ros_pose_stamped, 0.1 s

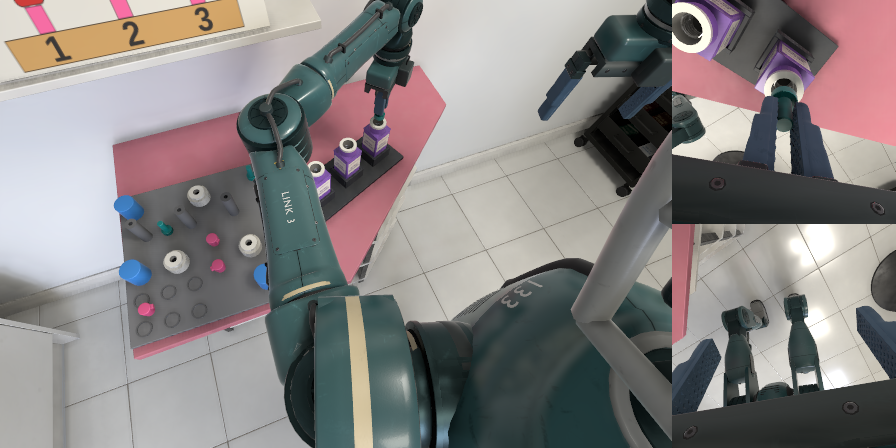R 392 -140 357, 0 0 -100, 0 -100 0, 110. L 589 113 176, 1 0 -100, 89 -46 1, 12. Base. Camera 54 235 705, 44 -2 -90, -4 -100 1
right_pose: {position: {x: 0.3923, y: -0.1397, z: 0.3571}, orientation: {x: -1.000, y: 0.000, z: 0.000, w: 0.000}}
right_gripper: {position: 0.1100}
left_pose: {position: {x: 0.5891, y: 0.1130, z: 0.1764}, orientation: {x: 0.854, y: 0.520, z: 0.001, w: 0.003}}
left_gripper: {position: 0.0120}
base: {forward: 0.0000, left: 0.0000, turn_left: 0.000}

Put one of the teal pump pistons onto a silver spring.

left_pose: {position: {x: 0.5892, y: 0.1129, z: 0.1744}, orientation: {x: 0.854, y: 0.520, z: 0.001, w: -0.001}}
left_gripper: {position: 0.0085}
base: {forward: -0.0001, left: 0.0001, turn_left: 0.000}
